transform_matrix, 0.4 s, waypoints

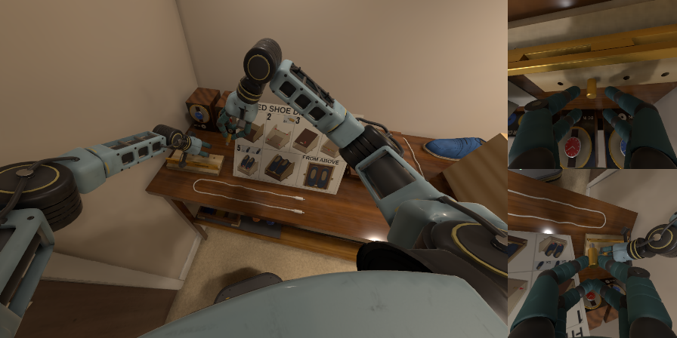R 534 -72 248, 22 36 -91, 28 87 41, 6, tips 18 -10 129, 19 13 131, -19 5 127, -19 -5 127. L 683 44 51, 46 -34 -82, 59 81 0, 33, tips 18 25 131, 19 -24 131, -19 -23 131, -19 24 131. Base. Camera 126 -22 592, 58 -17 -80, -29 -96 0
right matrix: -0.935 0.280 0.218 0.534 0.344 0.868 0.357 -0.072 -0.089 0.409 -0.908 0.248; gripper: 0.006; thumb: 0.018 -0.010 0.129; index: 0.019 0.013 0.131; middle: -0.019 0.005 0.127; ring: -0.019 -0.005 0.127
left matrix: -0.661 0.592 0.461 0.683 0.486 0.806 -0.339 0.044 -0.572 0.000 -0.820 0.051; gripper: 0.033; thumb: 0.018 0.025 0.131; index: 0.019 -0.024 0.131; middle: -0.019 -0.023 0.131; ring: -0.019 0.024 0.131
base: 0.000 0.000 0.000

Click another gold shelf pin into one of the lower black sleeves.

right matrix: -0.935 0.280 0.217 0.534 0.344 0.869 0.357 -0.072 -0.089 0.409 -0.908 0.248; gripper: 0.000; thumb: 0.018 0.020 0.109; index: 0.019 -0.033 0.090; middle: -0.019 -0.031 0.095; ring: -0.019 0.031 0.095
left matrix: -0.660 0.592 0.462 0.683 0.485 0.806 -0.338 0.044 -0.573 0.001 -0.820 0.051; gripper: 0.008; thumb: 0.018 0.012 0.131; index: 0.019 -0.012 0.131; middle: -0.019 -0.013 0.131; ring: -0.019 0.012 0.131
